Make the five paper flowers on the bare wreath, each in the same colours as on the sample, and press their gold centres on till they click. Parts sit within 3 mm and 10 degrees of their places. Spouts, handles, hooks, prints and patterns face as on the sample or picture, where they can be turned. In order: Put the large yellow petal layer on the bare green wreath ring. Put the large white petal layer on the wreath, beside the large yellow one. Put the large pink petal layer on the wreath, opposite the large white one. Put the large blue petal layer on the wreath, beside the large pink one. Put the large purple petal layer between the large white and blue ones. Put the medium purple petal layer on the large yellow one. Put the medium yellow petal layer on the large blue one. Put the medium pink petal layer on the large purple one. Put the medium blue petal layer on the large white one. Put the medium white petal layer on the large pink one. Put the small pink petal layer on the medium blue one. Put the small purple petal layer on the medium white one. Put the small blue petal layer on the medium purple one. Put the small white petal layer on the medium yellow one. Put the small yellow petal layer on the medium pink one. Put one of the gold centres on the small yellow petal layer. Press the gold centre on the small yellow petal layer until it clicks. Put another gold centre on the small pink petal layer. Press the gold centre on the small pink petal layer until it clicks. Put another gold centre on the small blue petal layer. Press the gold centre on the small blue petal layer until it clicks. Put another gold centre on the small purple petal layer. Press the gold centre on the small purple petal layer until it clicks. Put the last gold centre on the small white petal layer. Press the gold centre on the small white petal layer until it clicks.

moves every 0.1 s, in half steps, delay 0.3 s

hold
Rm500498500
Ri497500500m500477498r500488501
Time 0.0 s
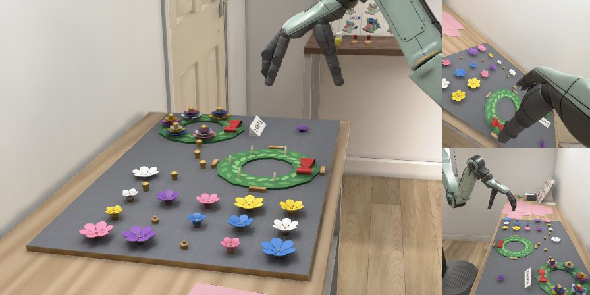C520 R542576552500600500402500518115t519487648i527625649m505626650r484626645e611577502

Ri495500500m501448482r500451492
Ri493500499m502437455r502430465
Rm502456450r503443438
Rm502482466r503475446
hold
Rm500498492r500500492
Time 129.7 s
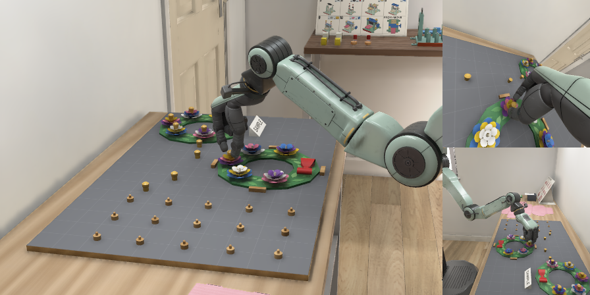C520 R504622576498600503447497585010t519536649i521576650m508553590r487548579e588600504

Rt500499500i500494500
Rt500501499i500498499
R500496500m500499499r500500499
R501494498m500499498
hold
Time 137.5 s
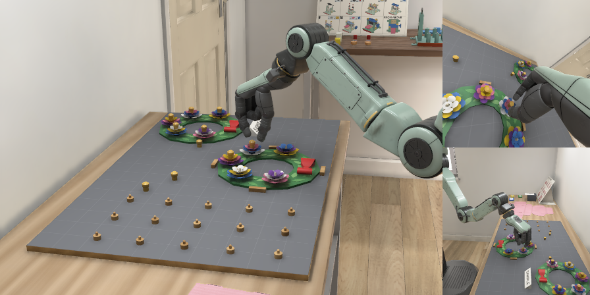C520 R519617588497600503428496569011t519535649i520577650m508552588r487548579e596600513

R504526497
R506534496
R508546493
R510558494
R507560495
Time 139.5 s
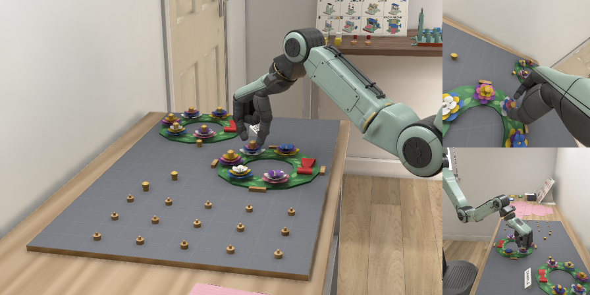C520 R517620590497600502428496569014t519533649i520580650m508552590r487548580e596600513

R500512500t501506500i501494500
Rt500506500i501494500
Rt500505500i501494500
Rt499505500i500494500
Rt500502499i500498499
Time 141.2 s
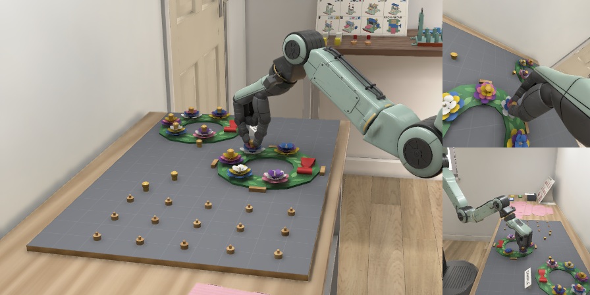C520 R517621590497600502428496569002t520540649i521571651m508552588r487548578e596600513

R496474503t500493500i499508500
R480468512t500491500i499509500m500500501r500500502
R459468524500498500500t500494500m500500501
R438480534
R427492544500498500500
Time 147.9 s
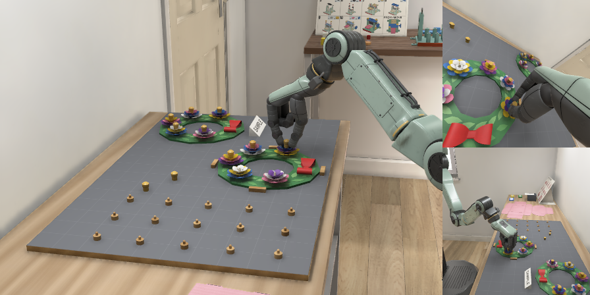C520 R537622588498600502420497560004t519538648i521570650m508553587r487548578e608607511

R500488500t500498500i500502500
R501478498t500498500
R505476494t500495500i499506500
R512480490t500494500i499508500m500500501r500500501
R521492486t500496500m500500502
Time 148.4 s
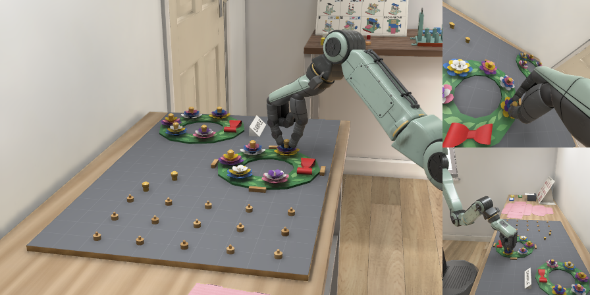C520 R537621588498600502420497560006t519537649i521571651m508553587r487548578e608607511

R527502482t500499500r500500501
R520510488t501501500r500500501
R507516495
R504524497
R505536494
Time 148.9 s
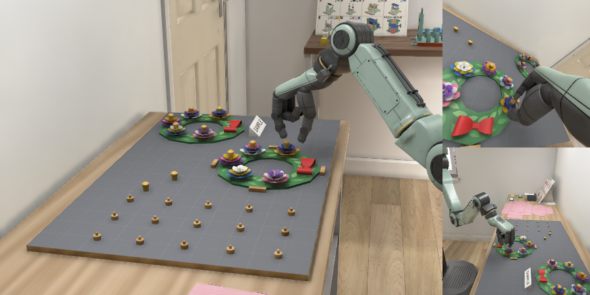C520 R541617585497600503420496560016t519531649i520579651m508553589r487548579e610608509

R510548494
R510558494i500501500
R509560496
R505556498i500499500
R502538501
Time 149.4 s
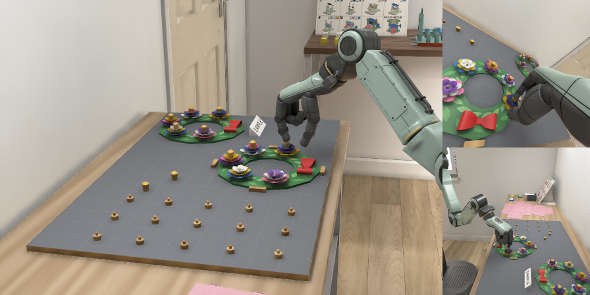C520 R542619584494600505420492560015t520532649i520580650m508553589r487548580e612610506

R498518504i500498501
R497502505
R496490507i500498501
R487490512
R479494514i499500500
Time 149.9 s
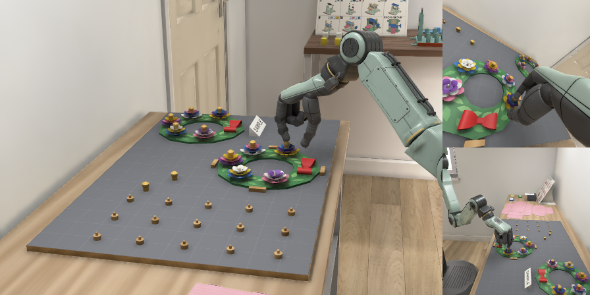C520 R542619584494600505420492560015t520532649i520580650m508553589r487548580e612610507

R478506516i500501499
R482516513
R489512508
hold
R499500497
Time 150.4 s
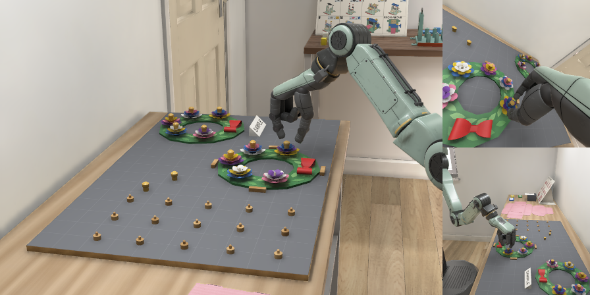C520 R538618587498600502420497560015t520532649i520579650m508553589r487548580e608607511

hold
hold
hold
R502508501t500503500i500499500
R502512501t500505500i500497500
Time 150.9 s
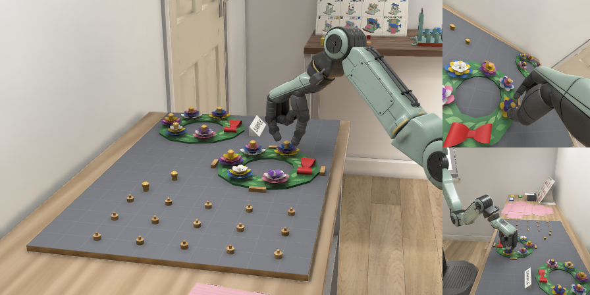C520 R537620588498600502420497560015t520532649i521580650m508553589r487548580e608606511

R500510500
Rt500504500i500497500
R500502500t499504500i500497500
Rt499504500i500497500
Rt500504500i501497500
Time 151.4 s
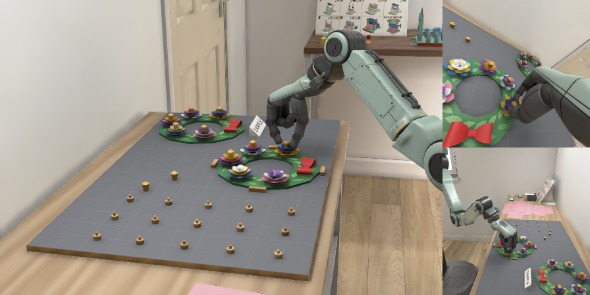C520 R537622588498600502420497560009t520537649i521577650m508553589r487548580e608607510

R500498500t500502500i500497500
R498494499t500499500i500497501
R498492499i500499501
Rt500503500i500499500m500500499r500500499
Rt500504499i500499499
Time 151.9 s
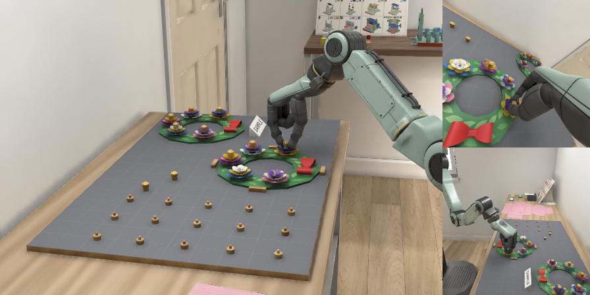C520 R537622588498600502420497560003t519541649i521573650m508553589r487548580e608607510

Rm500500498r500500499
Rt500503500r500500499
Rt500502500
R500498500t500499500i500502500
Rt500492500i499507500m500500501r500500501
R500498500t500488500i499509500m500500502r500500502
R500494500i499508500
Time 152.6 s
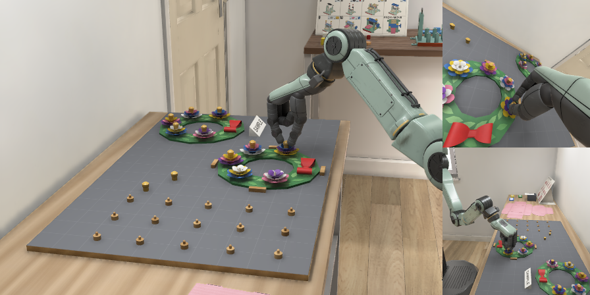C520 R537621588498600502420497560000t519543649i521572650m508553587r487548578e608607511

R500484500
R496476498
R480470490
R461468480
R437478470
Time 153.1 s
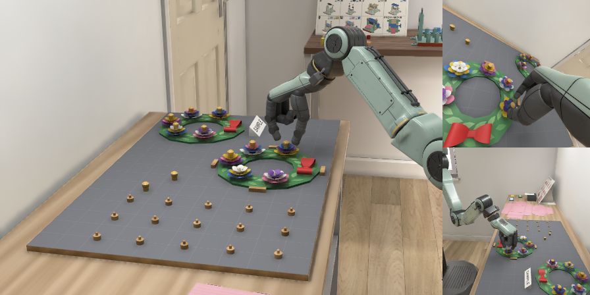C520 R537619588497600502420496560017t519531649i520581650m508553589r487548580e608606511

R419492461500502500500
R408498456
R406498455
R406500455
R408500456
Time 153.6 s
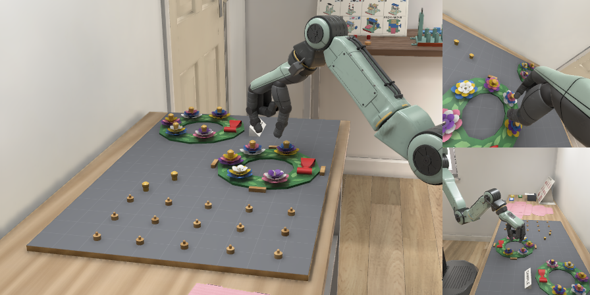C520 R524613582498600502421497561017t519531649i520582650m508553589r486548580e599603511

R408500456499502502500
R406498455
R406500455
R411506459
R424520464502502501500
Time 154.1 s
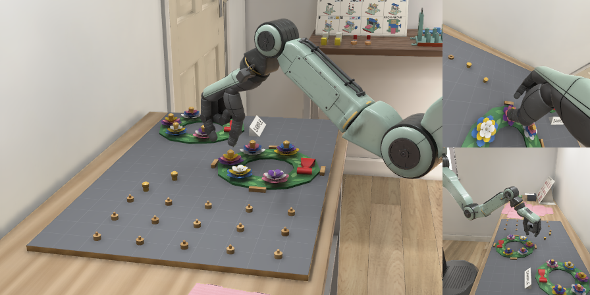C520 R497613570498600502421497562017t519531649i520582650m508553589r486548580e585597507

R440532472
R465538485
R487536494
R500522500
hold
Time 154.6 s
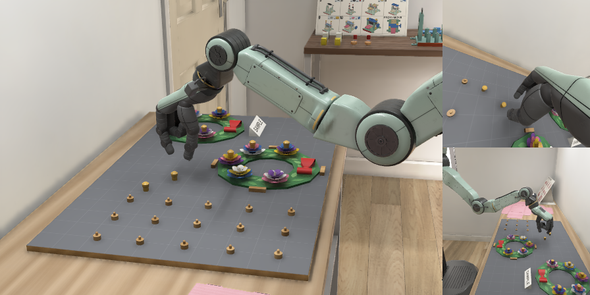C520 R475617559498600502422497563018t519531649i520582650m508553589r486548580e573589503

hold
hold
R499516502t500503500i500499500
R499530502t500507500i500496500
R500530500
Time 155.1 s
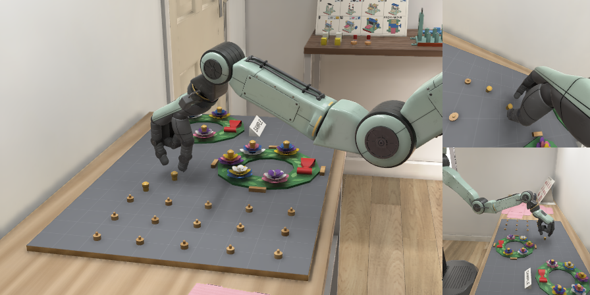C520 R473622558498600502422497563018t519531649i520582650m508553589r486548580e573589502

R500520500t500505500i500496500
R500510500t500504500i501495500
Rt500504500
R500500500t500504500i501495500
Rt500505500i500496500
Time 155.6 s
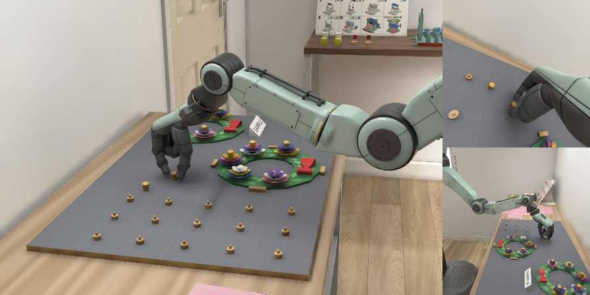C520 R473627558498600502422497563009t519538649i520578650m508553589r486548580e574590501

Rt500502500i500498500
Rt500501499i500500499m500500499r500500499
Rr500500498
R500496500m500500498
R500488500i500499500
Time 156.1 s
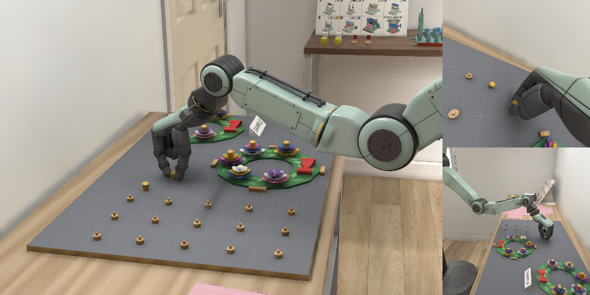C520 R473628558497600502422497563002t520542649i521573650m508553589r486548580e574591501

R500476500
R503464499
R507446499
R521438497
R552452490500498500500
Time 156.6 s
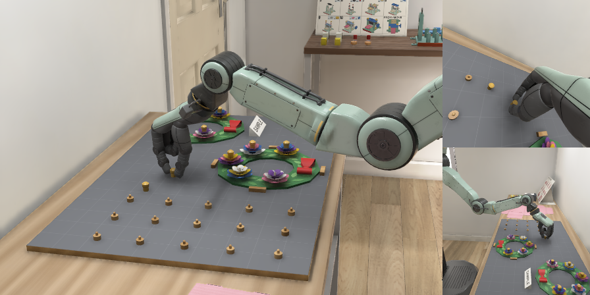C520 R473625558497600502422497563003t520542648i521574650m508553587r487548578e574590501

R581474485500496500500
R596490483
R601498482498498499500
R601502482499496497500
R601504482499496497500
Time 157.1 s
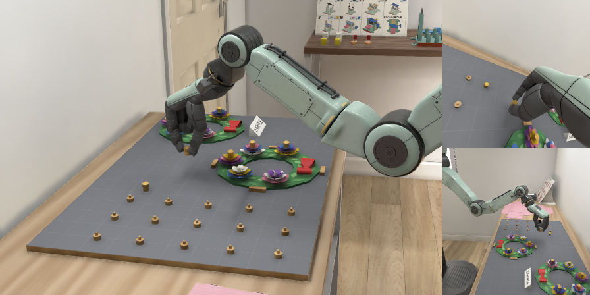C520 R484613557496600503421495562003t520542648i521574650m508553587r487548578e579595501

R601504482497496496500
R598506482
R586514485498496499500
R570522486
R545530491499498497500
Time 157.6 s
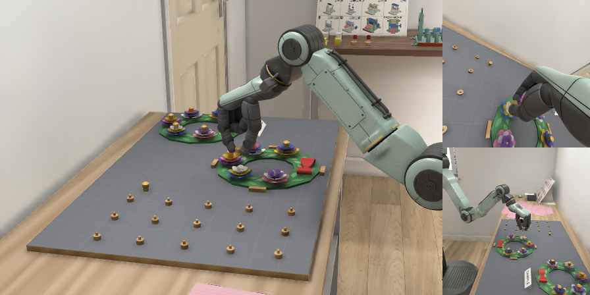C520 R511612551496600503420495559003t520542648i521574650m508553587r487548578e596608496

R520532496
R505522498
hold
R502502501
hold
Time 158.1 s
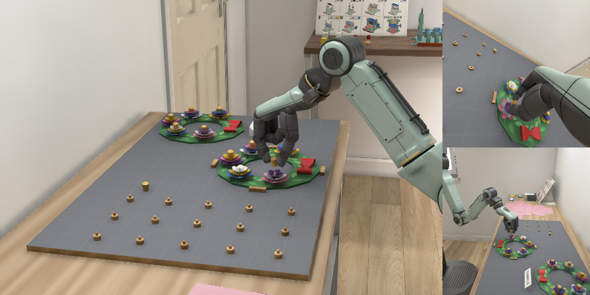C520 R527618548496600503418496557003t520542648i521574650m508553587r487548578e609615490

hold
R500504500
R499508502
R500512500
R500510500
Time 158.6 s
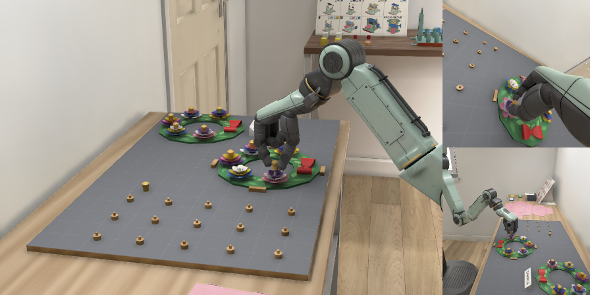C520 R528619549497600502418496557003t520542648i521574650m508553587r487548578e609615490

R500506500
R500504500
hold
hold
hold
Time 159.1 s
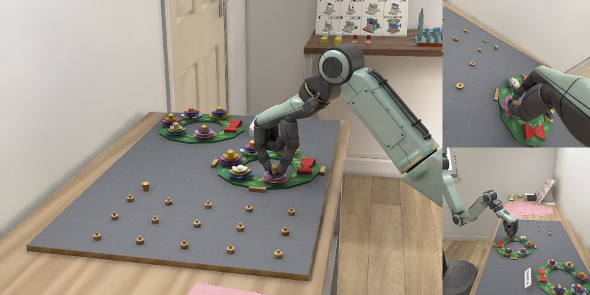C520 R528622549497600502418496557003t520542648i521574650m508553587r487548578e610616489

Rt500501500
R500502500t500499500i500499500
R500500500i500501500
R500498500t500499500
R500490500t500499500i500502500
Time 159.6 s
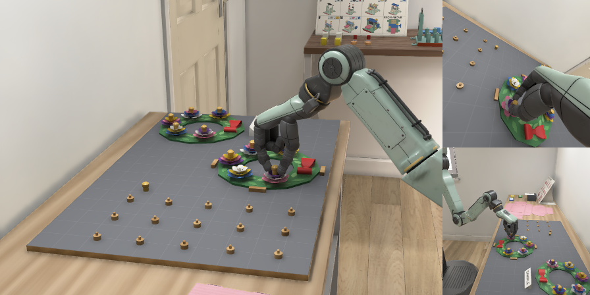C520 R528622549497600502418496557003t519541648i521574650m508553587r487548578e610616489

R502480501t500497500i499503500
R506476496t500493500i499506500m500500501r500500501
R511480492t500493500i499504500m500500502
R520490488r500500501
R525502486r500500501
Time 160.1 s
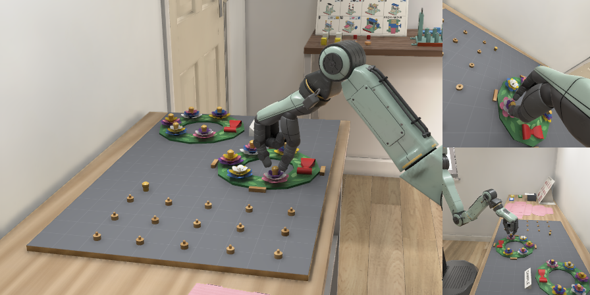C520 R528619549497600502418496557007t519539648i521576650m508553587r487548578e610616490

R516510490
R506516496
R504524497
R506534496
R510548494
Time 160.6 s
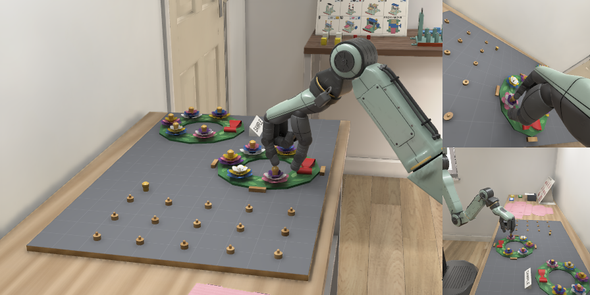C520 R532619546496600503418496557014t519533648i520579650m508553589r487548580e612617488

R510558494
R507560495
R506556496
R500538500i500498501
R496518503
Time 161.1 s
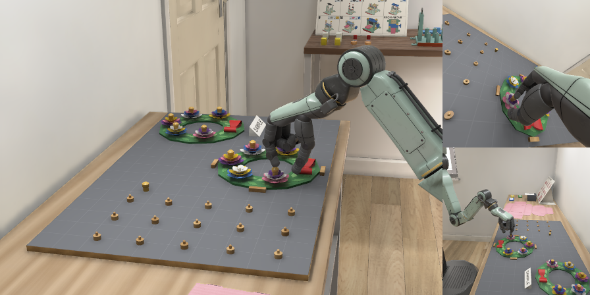C520 R533619545491599506419489557015t519533648i520581649m508553589r487548580e616618485

R496502504i500497501
R494490504i500498501
R487490509
R478494513i500501500
R477508515
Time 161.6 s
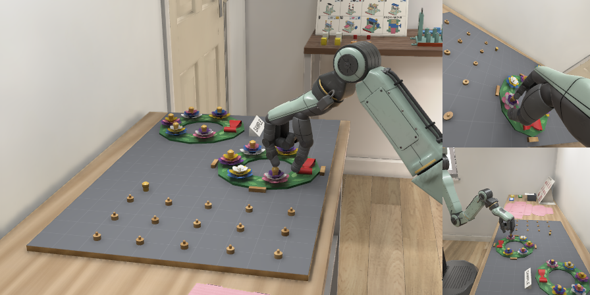C520 R532619546495600503418494557014t519533648i520579650m508553589r487548580e614618487

R480516512
R490512506
hold
hold
R500500500
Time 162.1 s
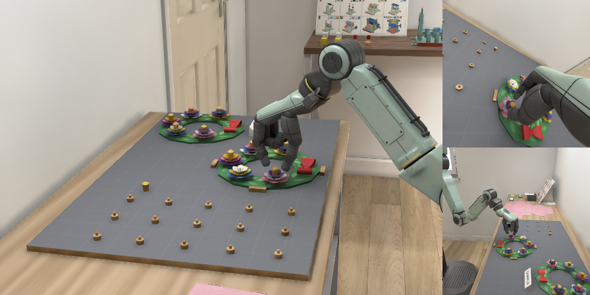C520 R527620549497600502418496557015t519533648i520579650m508553589r487548580e609615490

R499502502t500501500i500497499
R500508500t500504500i500494500
R500512500
R500510500t500504500i500495500
Rt500504500i501494500
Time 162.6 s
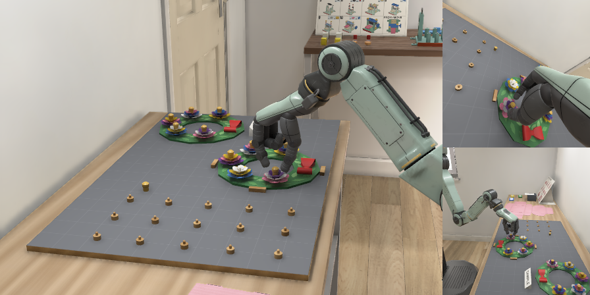C520 R527620549497600502418496557013t519533648i520578650m508553589r487548580e609615490

Ri501494500
Rt500504500i500496500
Rt500504500i500500499
R500498500t500501500i500496499
R500496500t500499500i501496499m500500499r500500499
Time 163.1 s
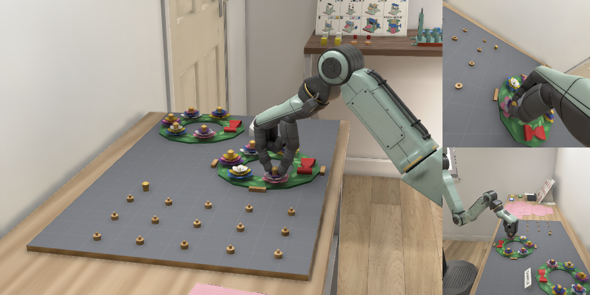C520 R527622549497600502418496557004t519539649i521571651m508553589r487548580e610616489

R500494500r500500498
R500494500t500501499m500500498
hold
hold
hold
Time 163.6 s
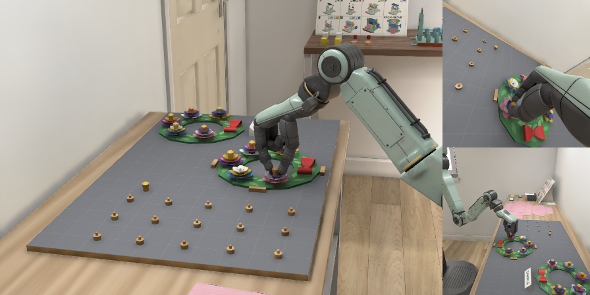C520 R527621549497600502418496557004t519538649i522569651m508553588r487548578e610616490

Ri500499500
R500498500t500500501i500501500
R500496500t500499500
R500494500t500499500i500501500
R500486500t500497500i499504500m500500501
R496476498t500494500i499508500r500500501
R481468497t500491500i498511500m500500502
R459468497r500500502
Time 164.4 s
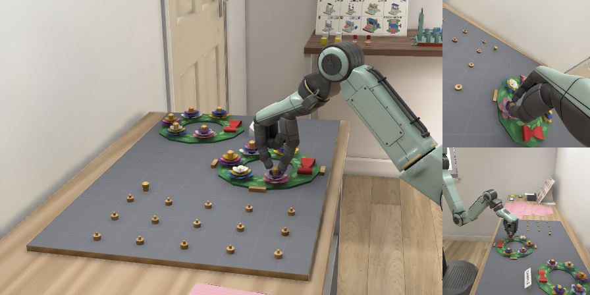C520 R527620549497600502418496557004t519538649i522569650m508553587r487548578e609615490

R432480497t500497500
R411492493500498500500
R401498493t500501500
R398498493
R399498492
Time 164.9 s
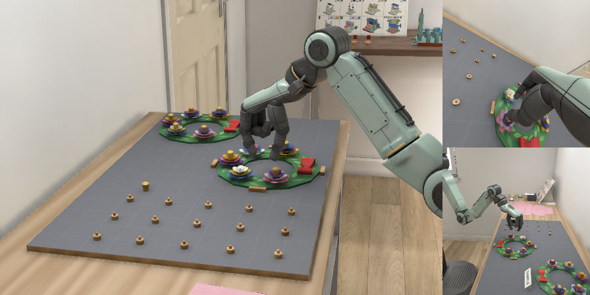C520 R518613549497600502418496558018t519529649i520581650m508553589r487548580e601611494

R399500492499500502500
R398500493
R398500493
R399502492501498503500
R403508493
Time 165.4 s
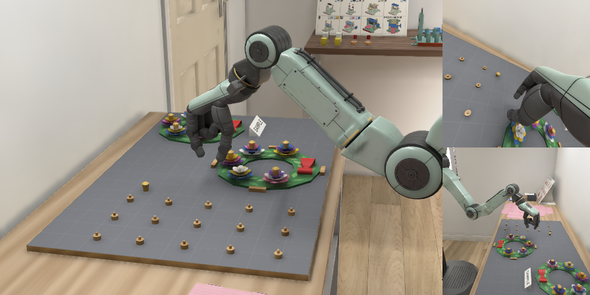C520 R491613547498600501418498557018t519530649i520581650m508553589r487548580e584600496

R416520493
R436532494
R462538496
R484536501
R497522501
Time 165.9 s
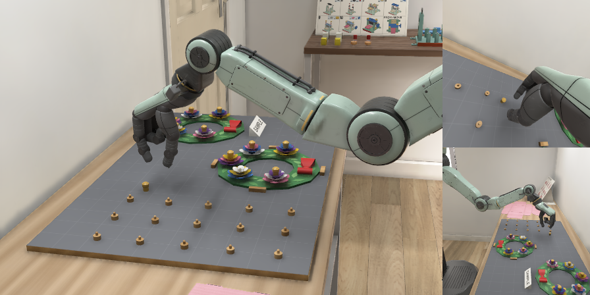C520 R464615545498600501417498556018t519530649i520581650m508553589r487548580e567585498

hold
hold
hold
R499514502t500502500i500496500
R498528504t500505500i501493500
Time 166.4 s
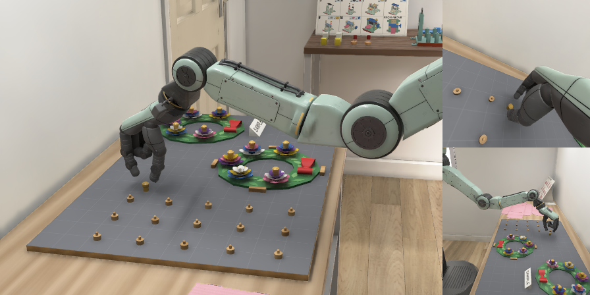C520 R459622545497600501417497556018t519530649i520581650m508553589r487548580e565583497

R501530503i501493500
R502522501t500504500i501493500
R500512500t500504500i501493500
R500504500t500504500i501493500
Rt500504500i501493500
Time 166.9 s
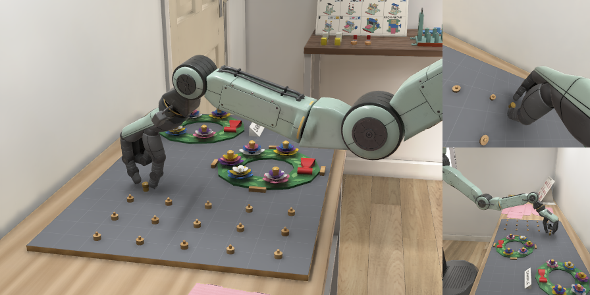C520 R459626545497600501417497556011t519534649i521575651m508553589r487548580e566584497

Rt500501500i500497499
Rm500500499r500500499
Rr500500498
Rm500499498
R500494500
